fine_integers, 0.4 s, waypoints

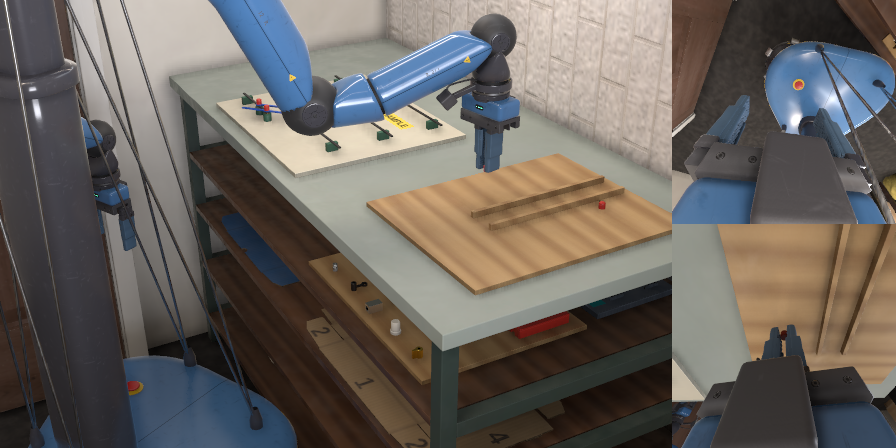R 422 -519 847, -1 0 -100, -28 -96 0, 10. L 150 216 597, 0 0 -100, 0 -100 0, 94. Base. Camera -894 -1244 1508, 69 56 -46, 62 -79 -4
42158,-51909,84657,31074,-4368,-87,1045,15046,21588,59652,-31409,1,8,9400,0,0,0

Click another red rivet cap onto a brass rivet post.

48277,-37635,84641,31133,-4374,-48,43,15049,21593,59645,-31416,0,4,9400,4,8,1
